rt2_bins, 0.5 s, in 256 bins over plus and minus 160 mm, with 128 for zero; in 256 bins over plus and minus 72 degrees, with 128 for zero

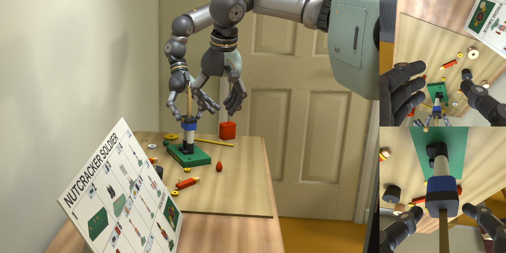R 550 -203 157, -17 52 -84, -94 -33 -2, 51, tips 0 -35 145, 23 101 130, 0 33 147, -23 101 131. L 516 179 302, 3 -24 -97, 100 9 1, 45, tips 0 33 145, 23 -30 146, 0 -30 146, -23 -30 146. Base. Camera 668 1179 590, -8 -94 -32, -100 8 2

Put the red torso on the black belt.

0 118 91 153 115 133 104 144 128 127 128 128 128 128 128 130 128 128 129 127 128 128 128 128 128 128 164 128 128 128 128 128 128 128 128 128 128 128 128 128 128 128
